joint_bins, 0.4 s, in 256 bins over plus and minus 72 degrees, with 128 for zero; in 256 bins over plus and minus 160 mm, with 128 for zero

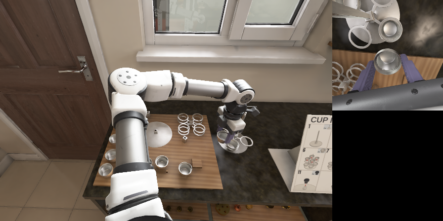R joints -4 104 101 102 78 77 -7, 592 -366 104, 0 0 -100, -100 -3 0, 52. Torso joints 639. Base. Head -15 43. Camera 250 -22 636, 71 -19 -68, -26 -97 0

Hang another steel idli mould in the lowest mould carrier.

140 123 130 102 128 130 142 101 128 128 128 128 128 128
